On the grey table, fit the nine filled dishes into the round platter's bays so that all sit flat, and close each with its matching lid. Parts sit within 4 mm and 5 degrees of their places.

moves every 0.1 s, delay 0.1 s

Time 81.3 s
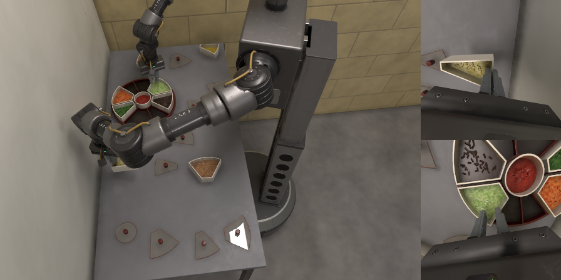C557 R435793523499600500408500461020e467685557 L403788412500600501401499515003e446698373

R501500503 B495500448
B495500439
L501498502 B494500432
R501500500 B494500427
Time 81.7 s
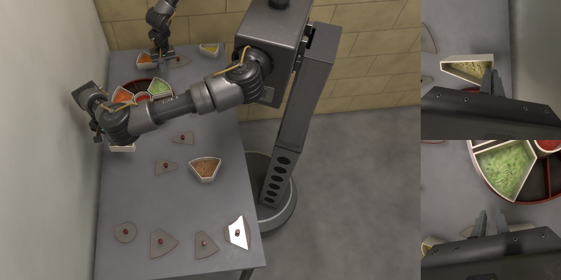C557 R447793543499600500403499476020e483685570 L398788439500600500405500531003e435698391

B493500423
B493501421
B493500421
R502499500 B494501423
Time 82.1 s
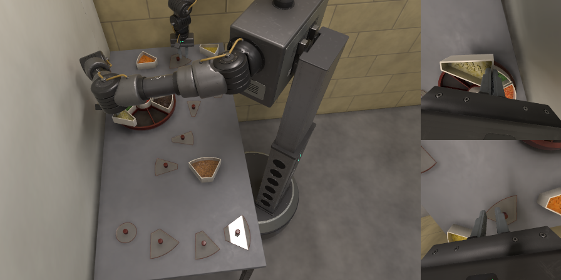C557 R470793566499600500400499499020e510685584 L399788476500600500414500552003e423698420

B494500429
B494500435
R499500499 B495500443
L500500498 B496500451
